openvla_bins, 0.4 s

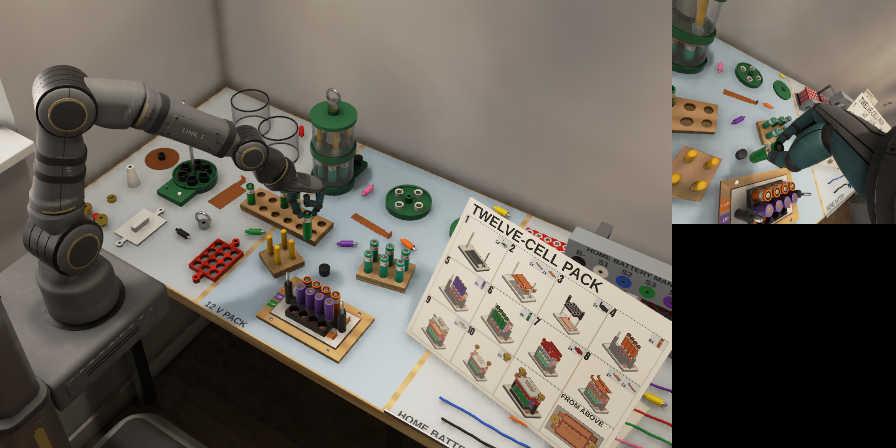R -55 -23 1510, 0 72 69, 97 -17 18, 6, tips 13 25 104, 13 51 106, 6 38 53. Base. Camera 2029, 0 -72 -69

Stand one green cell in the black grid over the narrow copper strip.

135 156 99 127 169 167 0 128 128 128 128 128 128 128 128 128 128 128 128
